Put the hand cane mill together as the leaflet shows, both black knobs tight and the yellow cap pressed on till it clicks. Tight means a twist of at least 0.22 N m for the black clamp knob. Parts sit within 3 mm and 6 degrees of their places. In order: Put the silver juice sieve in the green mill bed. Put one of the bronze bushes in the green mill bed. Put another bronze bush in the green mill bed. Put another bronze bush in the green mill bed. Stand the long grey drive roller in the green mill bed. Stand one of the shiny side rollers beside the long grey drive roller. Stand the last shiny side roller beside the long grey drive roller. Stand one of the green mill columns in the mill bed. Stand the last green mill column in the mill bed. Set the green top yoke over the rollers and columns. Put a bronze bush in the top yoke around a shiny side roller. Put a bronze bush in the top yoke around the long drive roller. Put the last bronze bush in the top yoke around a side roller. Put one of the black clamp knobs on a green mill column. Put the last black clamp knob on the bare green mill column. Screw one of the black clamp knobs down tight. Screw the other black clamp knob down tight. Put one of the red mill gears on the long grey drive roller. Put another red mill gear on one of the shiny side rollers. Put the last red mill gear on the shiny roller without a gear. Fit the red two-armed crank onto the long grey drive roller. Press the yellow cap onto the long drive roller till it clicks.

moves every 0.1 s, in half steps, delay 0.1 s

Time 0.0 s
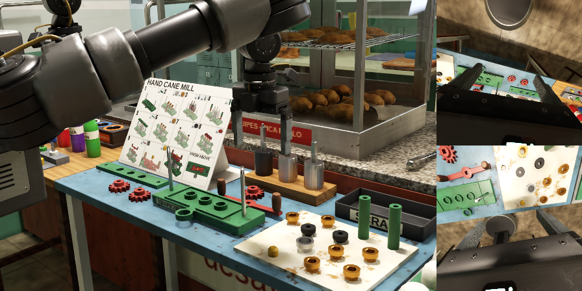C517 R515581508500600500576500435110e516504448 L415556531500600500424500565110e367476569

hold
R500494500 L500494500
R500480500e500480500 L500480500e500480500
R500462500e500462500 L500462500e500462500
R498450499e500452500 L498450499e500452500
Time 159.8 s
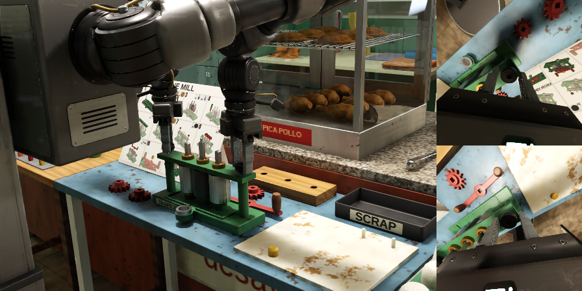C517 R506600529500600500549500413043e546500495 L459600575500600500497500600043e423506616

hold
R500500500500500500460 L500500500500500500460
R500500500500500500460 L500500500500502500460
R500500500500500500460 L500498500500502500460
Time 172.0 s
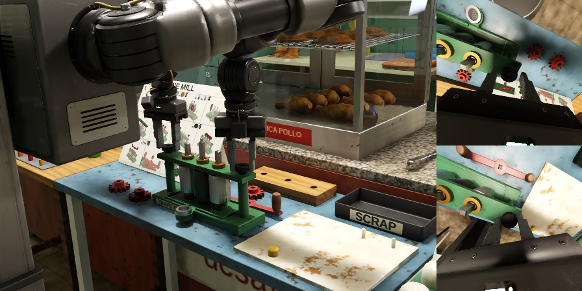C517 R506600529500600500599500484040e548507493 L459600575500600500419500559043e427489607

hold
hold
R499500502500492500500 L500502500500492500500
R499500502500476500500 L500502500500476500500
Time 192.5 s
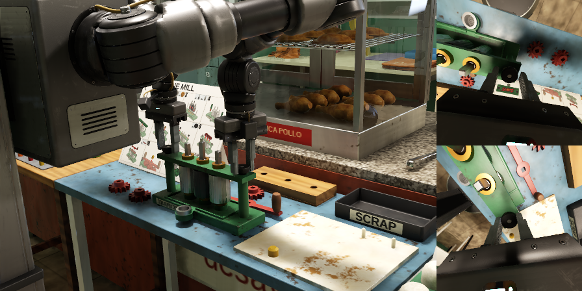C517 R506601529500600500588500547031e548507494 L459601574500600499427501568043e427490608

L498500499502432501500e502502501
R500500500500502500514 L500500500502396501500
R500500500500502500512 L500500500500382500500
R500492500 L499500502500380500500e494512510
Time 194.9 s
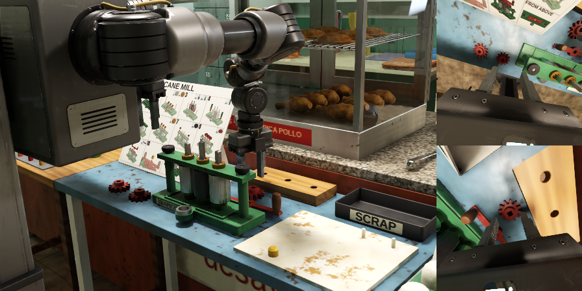C517 R513624576500600500586500552048e525524524 L445587585501600500582499443048e406487620

R502500501 L477484517499420502500e471486506
L477484517500422500500
L477484517502422501500
L477486514502422501500
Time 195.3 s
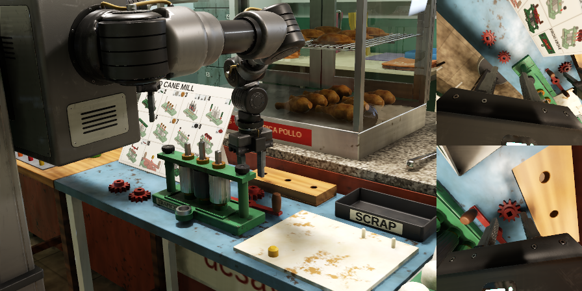C517 R514624576500600500586500552048e525524524 L441584589501600500600499495048e400484622

L478486516500422500500
L477486517500422500500e465490507
L476486519500422500500e465488504
L477486517500424500500e466490505
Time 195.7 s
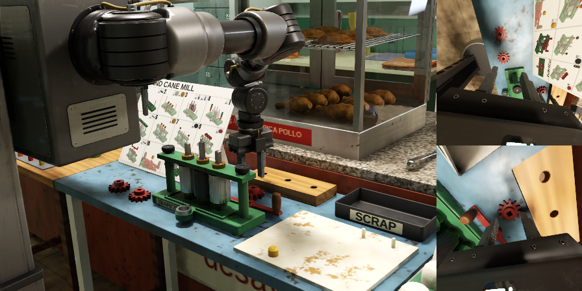C517 R514624576500600500586500552048e525524524 L436581592500600500588500547048e393483623

L477488517500422500500e465494507
L477492517499432502500
L476500516499452502500
L480504514500472500500
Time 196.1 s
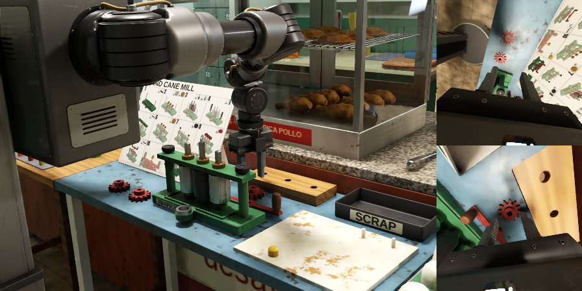C517 R514624576500600500586500552048e525524524 L431579596500600500555500584048e386482625

hold
hold
hold
hold
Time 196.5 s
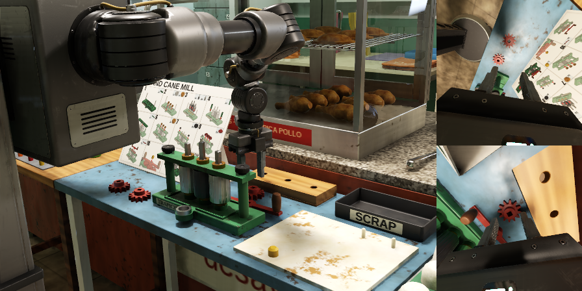C517 R513624576500600500586500552048e525524524 L429580597500600500548500588048e383483626

hold
hold
L502500501
hold
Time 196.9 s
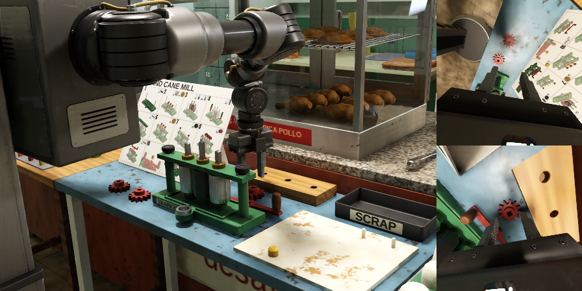C517 R514624576500600500586500552048e525524524 L429580597500600500548500588048e383483626

hold
hold
R500516500
R500532500
R500540500
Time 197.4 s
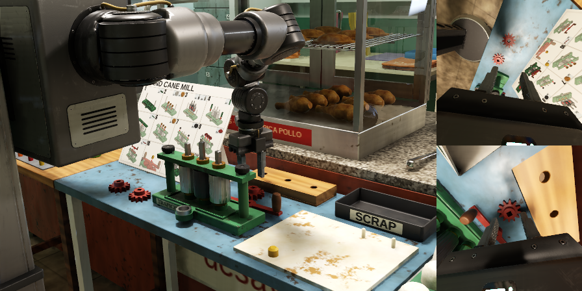C517 R514625576500600500586500552048e525525524 L430580597500600500548500588048e383483626

R500534500500500500491
R500526500
R500518500
hold
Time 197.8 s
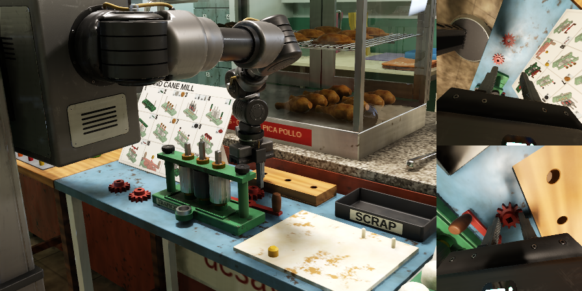C517 R514632576500600500586500552039e524530525 L430580597500600500548500588048e383483626

hold
hold
R500500500500500500461
hold
hold
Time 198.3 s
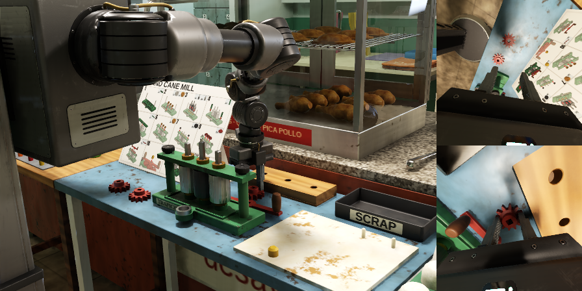C517 R514633576500600500586500552039e523531525 L430580597500600500548500588048e383483626

hold
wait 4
R501490498
R500478497
R495460496
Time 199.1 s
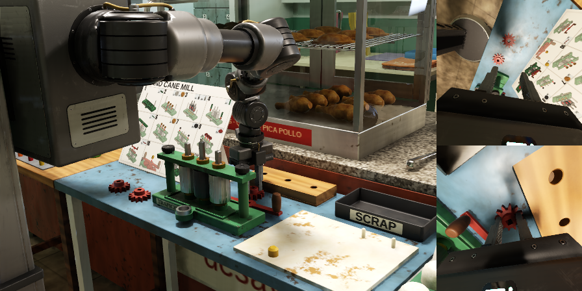C517 R514633576500600500586500552029e523531525 L430580597500600500548500588048e383483626

R488446492500498500500
R482426487500494500500
R476410482500490500500e517428486
R472398478500488500500e517420483
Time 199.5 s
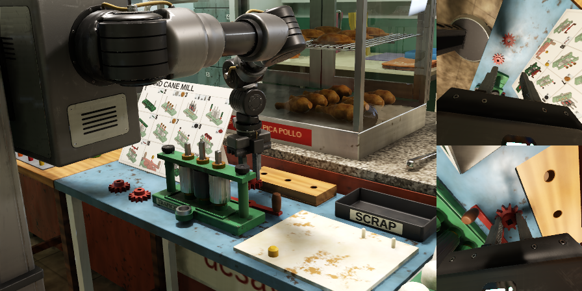C517 R512623575500600500585500553029e526524523 L430580597500600500548500588048e383483626

R467398474499488502500e513422482
R463396473499488502500e507422482
R458400469499486502500
R454400465500486500500
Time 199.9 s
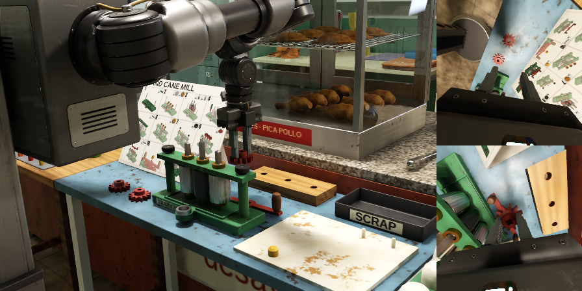C517 R506603570500600500580500560029e529508519 L430580597500600500548500588048e383483626

R449404461500486500500e490414481
R443412456497488500500e482412484
R437424450497488500500e482428487
R434452451499488502500e488458492
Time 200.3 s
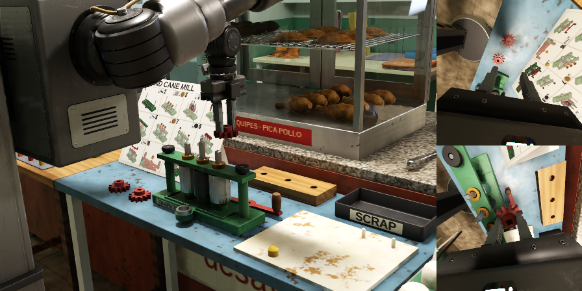C517 R496584562501600500574499567029e528492515 L430580597500600500548500588048e383483626

R442478454499490502500e490480499
R454502465e492496506
R470512477
R484510488
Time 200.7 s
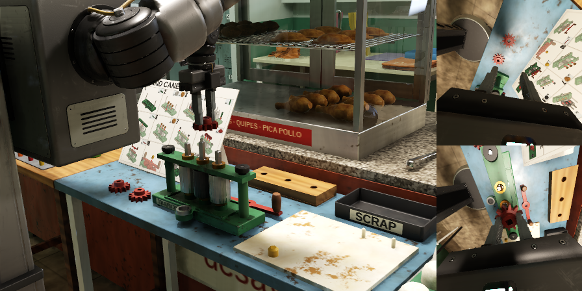C517 R484578553500600500570500572029e526486515 L430580597500600500548500588048e383483626

hold
hold
R500500500
hold
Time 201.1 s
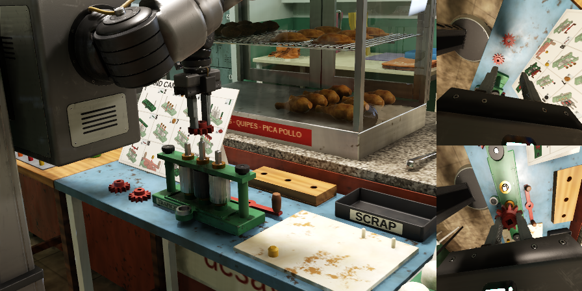C517 R482580552500600500570500572029e526487516 L430580597500600500548500588048e383483626

R500504500
R499514502
R499522502
R500524500
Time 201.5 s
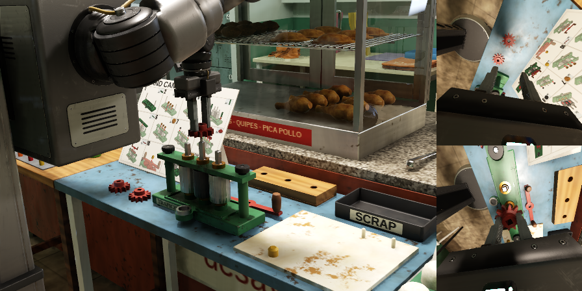C517 R482582552500600499570500572029e526488516 L430580597500600500548500588048e383483626

R501524498
R500522500
R498524499
R498532499
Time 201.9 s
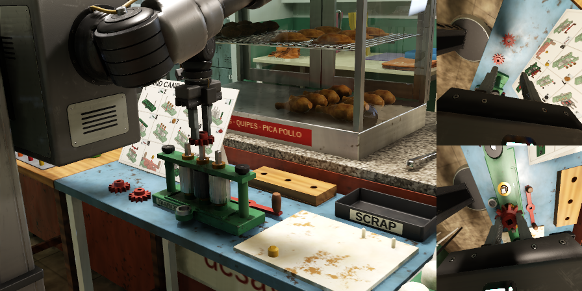C517 R482587552500600500570500572029e526492518 L430580597500600500548500588048e383483626

R498538499
R500538500
R501530498
R501522498
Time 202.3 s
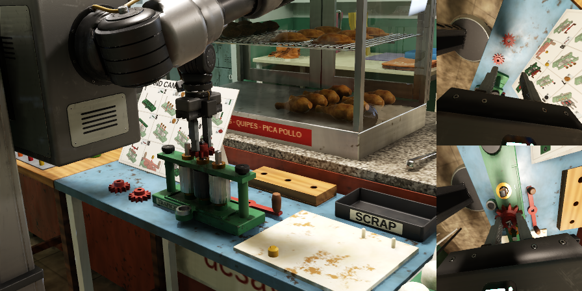C517 R482595552500600499570500572029e526498520 L430580597500600500548500588048e383483626

R500512500
hold
hold
hold
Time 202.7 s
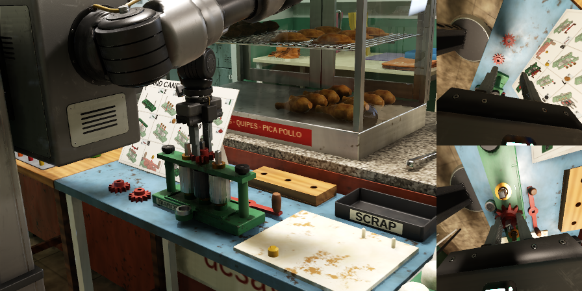C517 R482597552500600500570500572029e526500520 L430580597500600500548500588048e383483626

R500498500
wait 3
R500498500500500500514 L501518493
R500498500500500500511 L505540486
R500486500 L508562478
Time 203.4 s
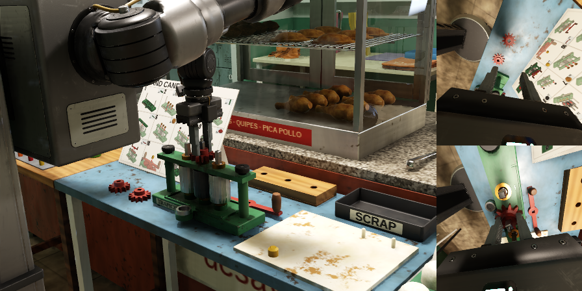C517 R482597552500600500570500572030e526500520 L430582596500600500548500588048e384483626

R501470498 L514576472
R501452498 L515586468
R504444495500500500531 L515594465e567574500
R525452474 L513598464e565578496
